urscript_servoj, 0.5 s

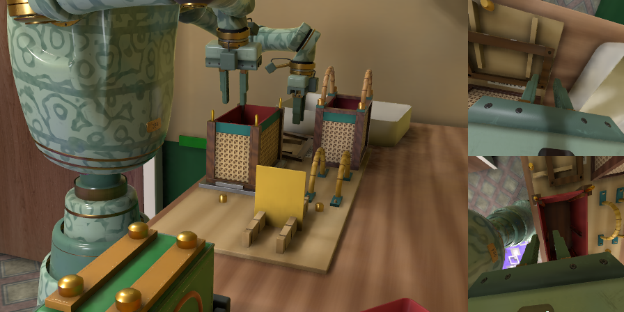R joints 105 9 -97 117 -113 85 -14, 323 56 175, -2 17 -98, 99 12 0, 28. L joints 26 67 -26 119 106 -116 78, 383 372 70, -1 0 -100, -5 100 0, 30. Torso joints 309. Base. Camera 753 -988 406, -36 88 -31, 92 39 3
servoj([1.8328, 0.1554, -1.6955, 2.0345, -1.9787, 1.4862, -0.2476]) # right
rq_move(190) # right
servoj([0.4495, 1.1657, -0.4564, 2.0753, 1.8562, -2.0293, 1.3672]) # left
rq_move(185) # left
set_torso([0.309])
set_base([0.000, 0.000, 0.0000])

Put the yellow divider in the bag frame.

servoj([1.9613, 0.3681, -1.7516, 1.9699, -1.7808, 1.5489, -1.0790]) # right
set_base([0.000, 0.000, -0.0002])
